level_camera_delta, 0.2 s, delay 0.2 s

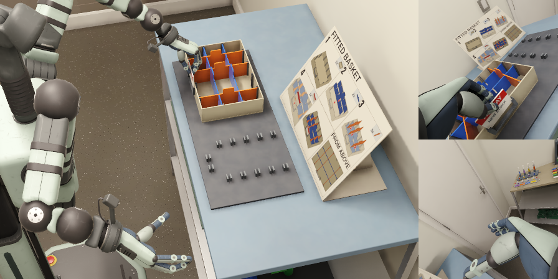R -89 1067 659, 81 26 53, 44 34 -83, 81, tips 13 -10 103, 18 89 104, 3 90 105, -11 90 102. L -84 1329 1431, 10 97 -24, -99 10 0, 0, tips 13 -33 104, 18 -46 105, 4 -45 105, -10 -41 103. Base. Camera 1432, -2 76 65, 100 2 0

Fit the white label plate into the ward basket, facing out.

R500500500 L500514500t499494498i500504499m500500500r500502499 B500500500
